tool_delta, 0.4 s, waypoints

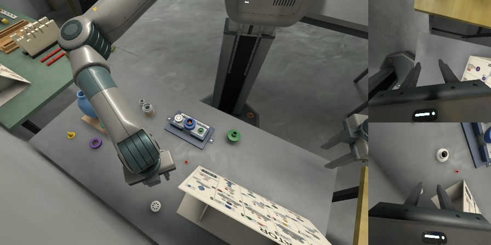R -101 604 141, 0 100 1, 94 -1 34, 49. L 484 592 215, 0 100 0, -21 0 -98, 60. Base. Camera 713, -2 86 52, 100 2 0

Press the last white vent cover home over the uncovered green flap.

R440457563501499469500 L500500500 B500500500
